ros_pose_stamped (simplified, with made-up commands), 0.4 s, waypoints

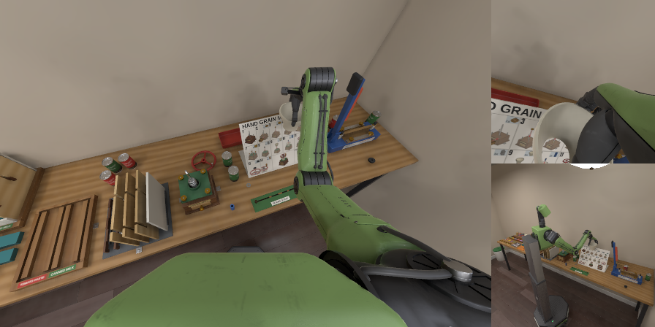R 644 -189 353, 0 0 -100, 99 -11 0, 96, tips 15 -19 119, 21 112 121, 4 110 124, -13 108 121. Base. Head 0 58. Camera 121 -1 803, 53 0 -85, 0 -100 0
pose: {position: {x: 0.6436, y: -0.1892, z: 0.3534}, orientation: {x: -0.747, y: -0.665, z: -0.001, w: 0.002}}
gripper: {position: 0.0960}
thumb: {thumb_x: 0.0148, thumb_y: -0.0185, thumb_z: 0.1189}
index: {index_x: 0.0212, index_y: 0.1115, index_z: 0.1214}
middle: {middle_x: 0.0043, middle_y: 0.1098, middle_z: 0.1239}
ring: {ring_x: -0.0125, ring_y: 0.1082, ring_z: 0.1207}
base: {forward: 0.0000, left: 0.0000, turn_left: 0.000}
head: {pan: 0.000, tilt: 1.011}

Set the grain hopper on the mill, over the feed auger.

pose: {position: {x: 0.6425, y: -0.1896, z: 0.3546}, orientation: {x: -0.746, y: -0.665, z: -0.002, w: 0.001}}
thumb: {thumb_x: 0.0132, thumb_y: -0.0115, thumb_z: 0.1205}
index: {index_x: 0.0196, index_y: 0.1008, index_z: 0.1251}
middle: {middle_x: 0.0039, middle_y: 0.1043, middle_z: 0.1240}
ring: {ring_x: -0.0117, ring_y: 0.1058, ring_z: 0.1213}
base: {forward: -0.0476, left: -0.0046, turn_left: 0.200}
